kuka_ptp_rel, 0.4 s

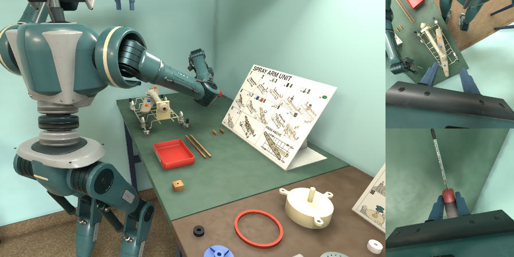R joints 52 37 -40 86 -142 96 -50, 591 -313 98, 35 -17 -92, 90 -22 38, 28. L joints 143 3 -94 66 -41 110 -110, 349 -25 495, 0 2 -100, -1 100 2, 52. Torso joints 389. Base. Camera -594 -688 466, 85 33 -42, 36 -93 0

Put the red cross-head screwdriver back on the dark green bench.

R: PTP_REL {A1 3.31, A2 -3.90, A3 2.06, A4 -15.20, A5 2.72, A6 1.53, A7 3.90}
R: GRIP(0.0)
